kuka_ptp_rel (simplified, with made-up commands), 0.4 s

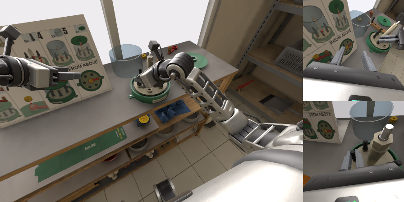R joints 20 29 -20 121 -148 71 9, 508 -141 85, 71 37 -59, 46 -89 0, 13. L joints 71 50 -71 109 -106 43 8, 532 83 156, 52 -63 -57, -77 -64 0, 52. Torso joints 325. Base. Head -23 49. Camera 111 -30 415, 60 -25 -76, -39 -92 0

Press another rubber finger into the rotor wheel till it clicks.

R: PTP_REL {A1 -2.30, A2 -0.78, A3 0.13, A4 -1.51, A5 -1.11, A6 -2.65, A7 -1.62}
R: GRIP(0.1)
L: PTP_REL {A1 -0.01, A2 -0.19, A3 -0.06, A4 -0.34, A5 0.13, A6 -0.01, A7 -0.20}
